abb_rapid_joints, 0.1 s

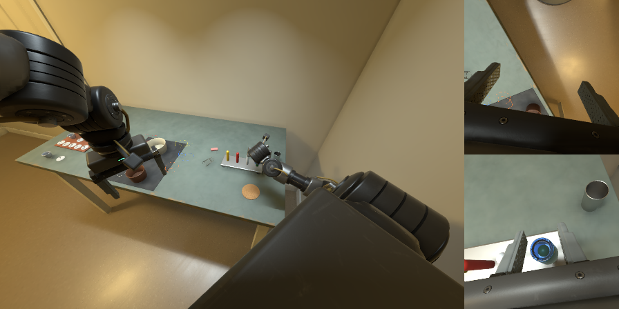R joints 5 42 -15 111 23 -88 50, 504 -537 91, 43 -55 -71, -79 -62 0, 44. L joints 141 -8 -131 103 -31 40 -157, 458 -6 344, 0 0 -100, 0 100 0, 110. Torso joints 785. Camera 115 -50 684, 57 -44 -70, -61 -79 0
T_ROB_R: MoveAbsJ [4.9,41.9,-14.7,110.7,23.3,-88.3,49.5], vmax, fine, tool0;
T_ROB_R: g_MoveTo 43.5;
T_ROB_L: MoveAbsJ [140.8,-8.1,-131.4,102.7,-31.5,39.7,-157.0], vmax, fine, tool0;
T_ROB_L: g_MoveTo 110.0;
Set_torso [784.6];

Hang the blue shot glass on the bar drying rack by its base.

T_ROB_R: MoveAbsJ [4.8,41.7,-14.5,110.3,23.4,-87.7,49.4], vmax, fine, tool0;
